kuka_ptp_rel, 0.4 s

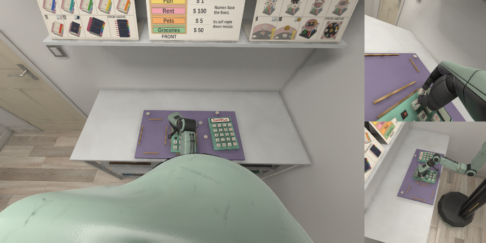R joints -16 -1 107 21 -70 -31, 519 220 938, 6 7 -100, 69 72 9, 7, tips 19 38 148, 21 73 150, 8 54 75, -13 52 68. Torso joints 788. Base. Camera 95 22 1754, 50 16 -85, 31 -95 0

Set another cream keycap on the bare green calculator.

PTP_REL {A1 4.53, A2 -3.84, A3 3.31, A4 -7.47, A5 3.46, A6 11.39}
GRIP(0.0)
